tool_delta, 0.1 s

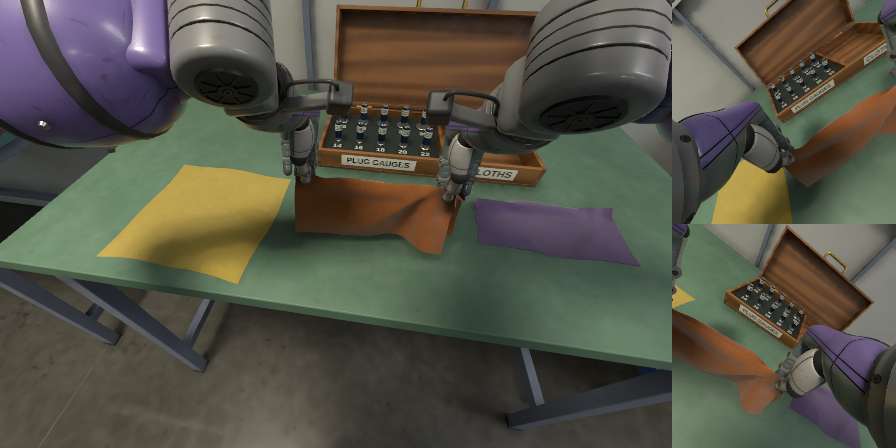R 156 257 293, 0 100 0, 14 0 99, 0, tips 13 36 124, 21 49 125, 4 51 125, -13 47 122. L -45 252 324, 1 100 1, -16 2 -99, 0, tips 17 -37 124, 22 -51 126, 4 -46 123, -13 -47 122. Base. Head 9 49. Camera 388, 0 75 66, 100 0 0

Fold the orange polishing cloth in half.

R500498492500500500500t506532485i498481491m501491495r500500500 L500501494500500500500t502470486i496522490m501505497r500500500 B500500500
